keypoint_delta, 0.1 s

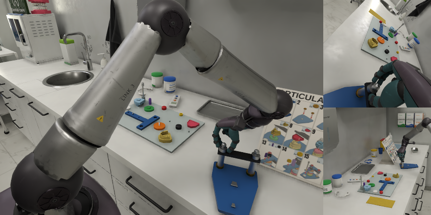R 214 440 528, 1 100 0, -59 0 81, 25, tips 15 25 124, 24 65 125, 6 66 125, -10 41 66, -21 39 59. Base. Camera 549, 0 48 88, 100 1 0

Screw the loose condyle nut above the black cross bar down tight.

R500501499481499499514500498t500504500i500499500m500498500r500499500l500500501 B500500500
